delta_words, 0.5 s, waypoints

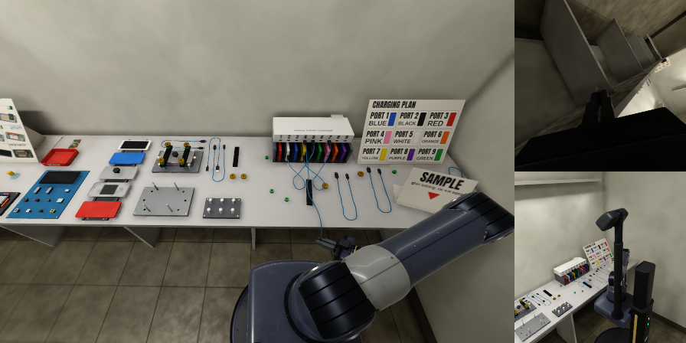R 259 827 278, -80 36 49, -58 -21 -79, 6. Base. Head 0 52. Camera 1541, 0 79 61, 100 0 0

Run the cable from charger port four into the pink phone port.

R left 2 up 79 away 1 tipnear 28 ccw 1 tipright 12 close 6 B500500500 E499499
